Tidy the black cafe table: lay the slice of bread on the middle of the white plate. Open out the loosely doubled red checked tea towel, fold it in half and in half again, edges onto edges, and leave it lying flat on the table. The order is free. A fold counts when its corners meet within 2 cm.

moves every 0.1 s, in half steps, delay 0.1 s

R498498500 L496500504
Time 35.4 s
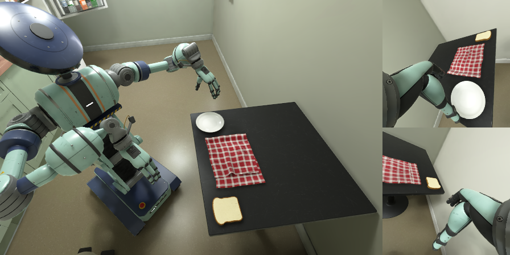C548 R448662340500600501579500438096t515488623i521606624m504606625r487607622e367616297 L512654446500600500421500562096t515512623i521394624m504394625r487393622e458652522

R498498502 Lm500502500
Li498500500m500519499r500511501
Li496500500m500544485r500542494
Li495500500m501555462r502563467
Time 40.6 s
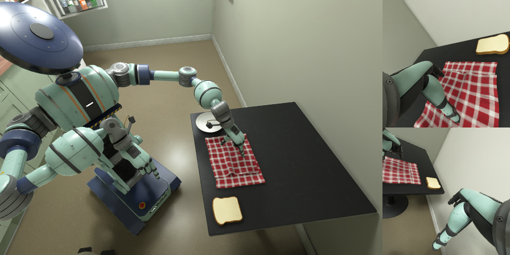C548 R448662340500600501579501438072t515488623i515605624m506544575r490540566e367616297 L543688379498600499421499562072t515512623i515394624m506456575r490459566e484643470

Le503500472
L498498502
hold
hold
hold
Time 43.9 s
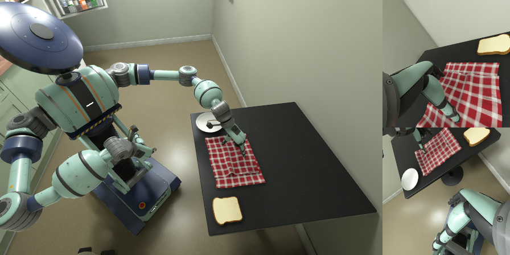C548 R440663376479541589562576480072t515488623i515606624m506544575r490540566e364634294 L543688379500600500422500562072t515512623i515394624m506456575r490459566e484641469

R512444523564518517500e494548503
R517442512566520519500e492548503
R526438497566524519500e490548503
R532436483567526521500e488548503
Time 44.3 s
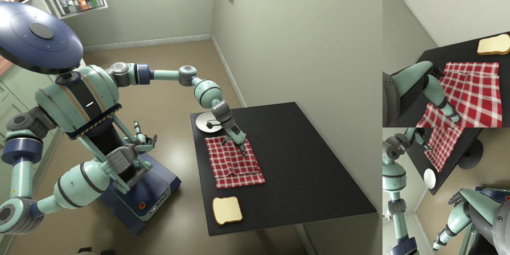C548 R444649380490493599550586511072t515488623i515606624m506544575r490540566e361642293 L543687379500600500422500562072t515512623i515394624m506456575r490459566e484641469

R539438466567528523500e493548507
R543444451569530523500e489548507
R547454433569532525500e487550507
R550462416569534527500e487550509
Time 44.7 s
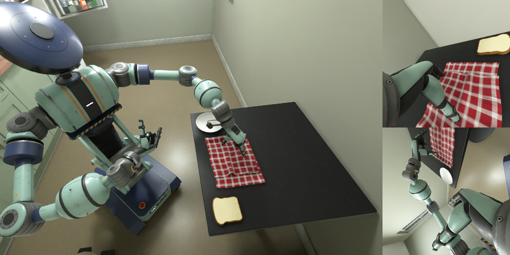C548 R454635370516446583541580544072t515488623i515606624m506544575r490540566e357650293 L543687379500600500422500562072t515512623i515394624m506456575r490459566e484641469

R550476402570534531500e485548510
R549490392570534533500e487544511
R546504385570532535500e489544513
R540516383570530535500e491540513
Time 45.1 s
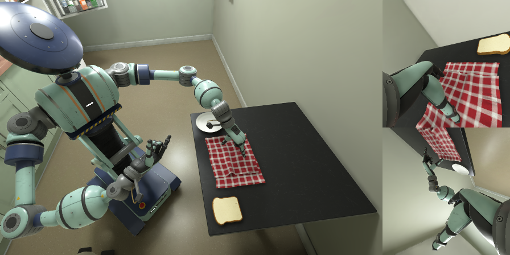C548 R467631346548422540539560570072t515488623i515606624m506544575r490540566e351659294 L543687379500600500422500562072t515512623i515394624m506456575r490459566e484641469

R534526386572526537500e493536513
R531532396574520536500e499534514
R527532409578514536500e506530515
R522532425582506534500e510526515
